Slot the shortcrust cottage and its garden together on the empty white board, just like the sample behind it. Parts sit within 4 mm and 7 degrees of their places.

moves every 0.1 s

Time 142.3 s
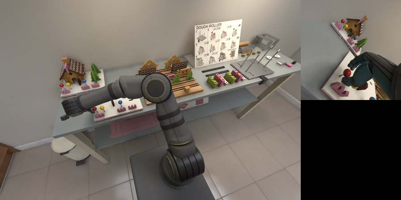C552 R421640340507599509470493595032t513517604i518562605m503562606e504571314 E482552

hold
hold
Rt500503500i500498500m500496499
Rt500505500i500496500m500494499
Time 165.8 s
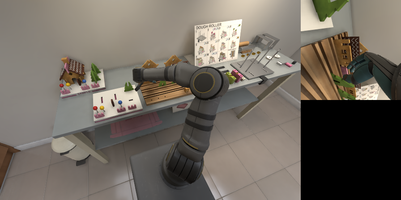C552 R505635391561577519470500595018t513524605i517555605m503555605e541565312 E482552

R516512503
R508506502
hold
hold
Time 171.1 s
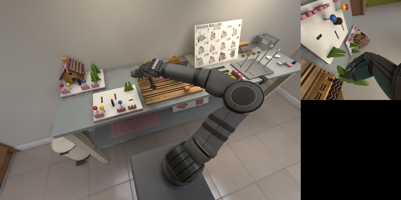C552 R481620384505575566400500508003t513532605i518548605m503547605e564572304 E482552

R480493494500477500500
R479493494500478500500
R477493494500478500500
R474494493500481500500
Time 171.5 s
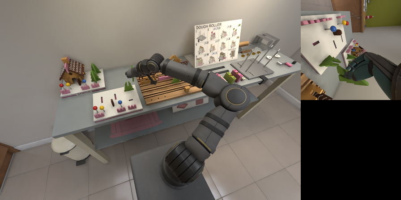C552 R472618382487576564402500480003t513532605i518548605m503547605e567585313 E482552

R473496493500485500500
R478501494500491500500e490510514
R487506496
R495507499
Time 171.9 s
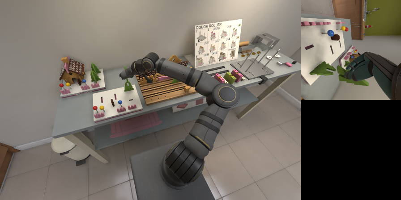C552 R465618380480576562405500470003t513532605i518548605m503547605e564590319 E482552

hold
hold
Rt502513495m500493496
hold
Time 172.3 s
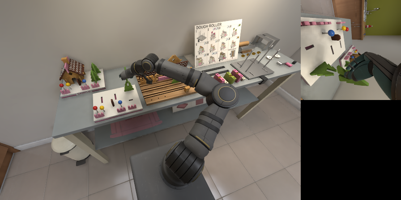C552 R465619380480576562405500470003t514532605i518548605m503547605e564590319 E482552

hold
hold
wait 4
Rt500514495
R501500500500499499500
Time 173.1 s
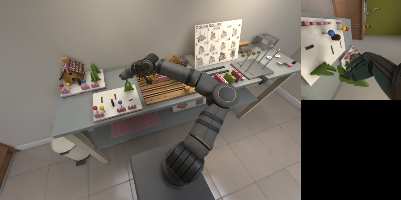C552 R465619380480576562405500470003t514532605i518548605m503546605e564590319 E482552

hold
R500500500501498498500
R500500500
R500500500500498498500
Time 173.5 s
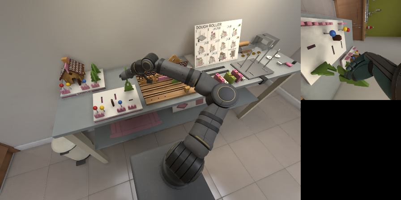C552 R465619380481575563405502468003t514532605i518548605m503546605e564590319 E482552

hold
R500501500500498498500
hold
R500501500501499498500
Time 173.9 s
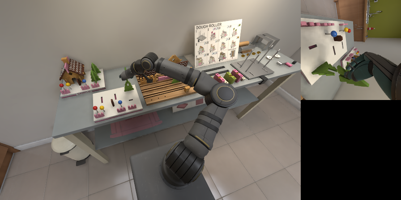C552 R465620380481576562406504466003t514532605i518548605m503546605e563590320 E482552

R500500500501499499500
R500500500501498499500t499513495
R500500500500498499500
R501500500500498498500
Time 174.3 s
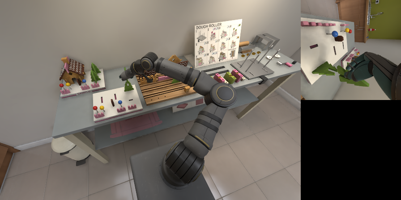C552 R465620380481576562407506464003t513532605i518548605m503547605e563590320 E482552

hold
R500500500500499498500
R500501500500499498500
R500502500500498498500
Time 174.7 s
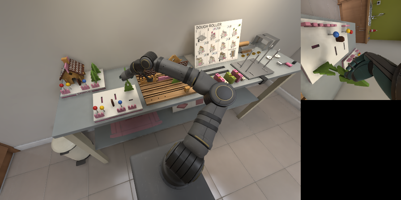C552 R465620380482576562408508463003t513532605i518548605m503547605e562590320 E482552

R500502500
R500504500
R500505500
R501506500
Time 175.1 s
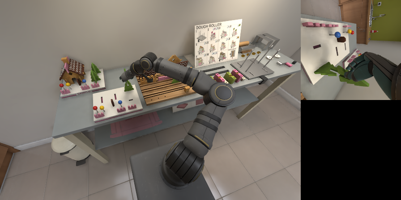C552 R465622379482576562408509462003t513532605i518548605m503547605e562590321 E482552

R501506500
R500506501
R500506501
R500506500
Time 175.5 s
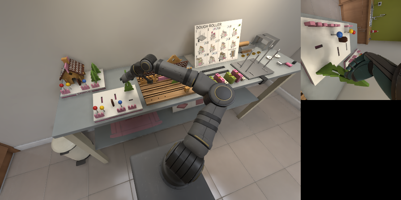C552 R465624380482576562408509462003t513532605i518548605m503547605e562591321 E482552

R500506500
R500506500
R500506500
R500506500
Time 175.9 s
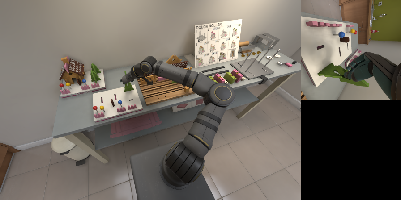C552 R465626379482576562408509462003t513532605i518548605m503547605e563592321 E482552

R500506500
R500506500
R500506500
R501506500
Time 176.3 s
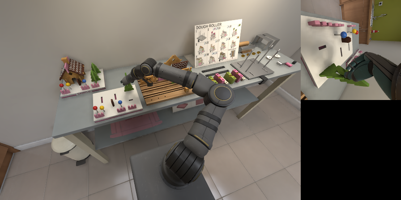C552 R465629379482576562408509462003t513532605i518548605m503547605e563592321 E482552

R501506500
R500506501
R500506501
R500506500
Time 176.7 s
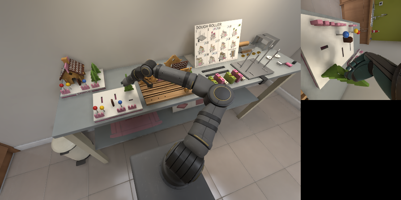C552 R465631380482576562408509462003t513532605i518548605m503547605e563593321 E482552

R500506500
R500506500
R500506500
R500506500t499513495i499491496
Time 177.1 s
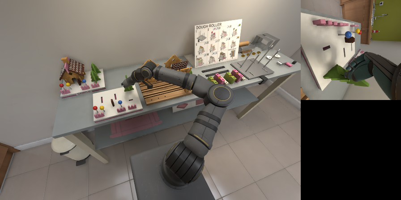C552 R465633379482576562408509462003t513532605i518548605m503547605e563593321 E482552

R500506500
R500506500e502505501
R500506500
R501506500
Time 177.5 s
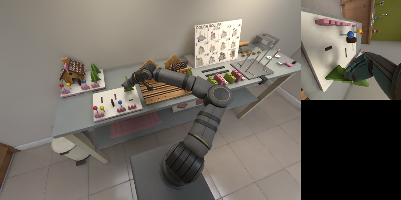C552 R465636379481576562408509462003t512531605i517547604m503546604e563595322 E482552

R500506500
R500506500
R500505500
hold
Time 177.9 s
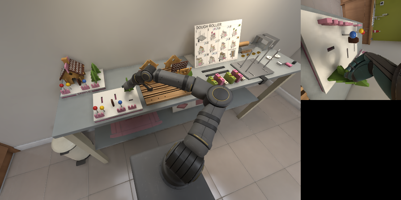C552 R465638379482576562408509462003t512531605i517547604m503546604e564596322 E482552

hold
hold
hold
R500502501
R500504501
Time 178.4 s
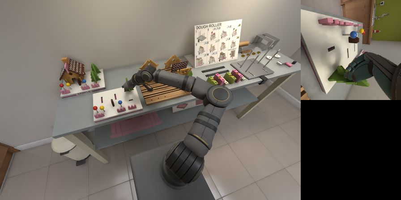C552 R465639380482576562408509462003t512531605i517547604m503546604e564596322 E482552

R500506500i500493497
R500506500
R500506500
R500506500
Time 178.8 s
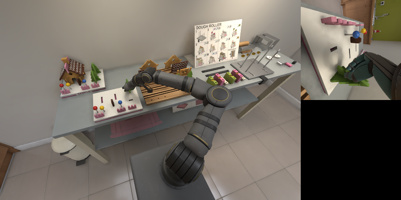C552 R465641380482576562408509462003t512531605i518547604m503546604e563596322 E482552

R500506500
R501505500
R501504500
hold
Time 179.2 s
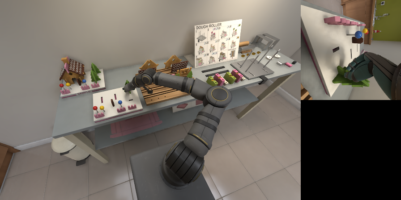C552 R465643379481576562408509462003t512531605i518547604m503546604e564597322 E482552

hold
hold
R499500500500502500500
R499500500500504500500
hold
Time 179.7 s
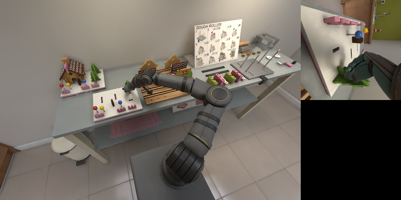C552 R465643379482576562408509463003t512531605i518547604m503546604e563595322 E482552

Rt500510497i499495498m501495498
Rt500504499i500498499m500498499
Rt500499500i500501500m500501500
Rt500499500
